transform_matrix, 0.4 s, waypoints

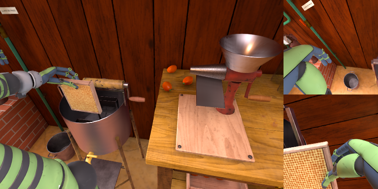R 448 -321 1011, -8 -75 -66, 90 -34 27, 20, tips 16 26 147, 23 61 145, 6 62 144. L 569 -68 1112, 0 0 -100, -100 0 0, 118, tips 15 27 141, 23 -110 144, 6 -110 144. Camera -238 -352 1440, 70 -30 -65, -44 -89 -6
right matrix: 0.425 0.901 -0.082 0.448 0.570 -0.337 -0.749 -0.321 -0.703 0.272 -0.657 1.011; gripper: 0.020; thumb: 0.016 0.026 0.147; index: 0.023 0.061 0.145; middle: 0.006 0.062 0.144
left matrix: 0.000 -1.000 -0.002 0.569 -1.000 0.000 0.001 -0.068 -0.001 0.002 -1.000 1.112; gripper: 0.118; thumb: 0.015 0.027 0.141; index: 0.023 -0.110 0.144; middle: 0.006 -0.110 0.144

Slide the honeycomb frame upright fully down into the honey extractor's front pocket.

right matrix: 0.426 0.901 -0.082 0.453 0.576 -0.340 -0.744 -0.309 -0.698 0.270 -0.664 0.948; gripper: 0.005; thumb: 0.018 0.064 0.141; index: 0.019 0.034 0.132; middle: 0.005 0.047 0.137
left matrix: 0.000 -1.000 -0.001 0.569 -1.000 0.000 0.001 -0.068 -0.001 0.001 -1.000 1.112
